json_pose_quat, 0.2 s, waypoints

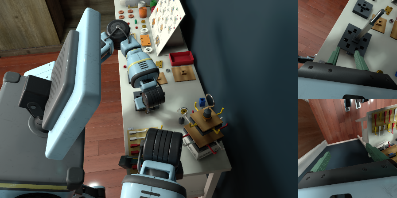R 389 -189 1182, 0 0 -100, 0 100 0, 110. L 387 315 941, -14 57 -81, 97 25 0, 46. Base. Camera 342 -451 1837, 6 66 -75, 99 -13 -3
{"right": {"position": [0.389, -0.189, 1.182], "rotation": [0.000, 0.000, 1.000, 0.000], "gripper": 0.110}, "left": {"position": [0.387, 0.315, 0.941], "rotation": [0.244, -0.584, -0.750, -0.191], "gripper": 0.046}, "base": [0.000, 0.000, 0.000]}

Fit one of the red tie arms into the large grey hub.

{"right": {"position": [0.388, -0.189, 1.182]}, "left": {"position": [0.375, 0.297, 0.941], "rotation": [0.243, -0.527, -0.799, -0.161], "gripper": 0.024}, "base": [0.000, -0.001, -0.001]}
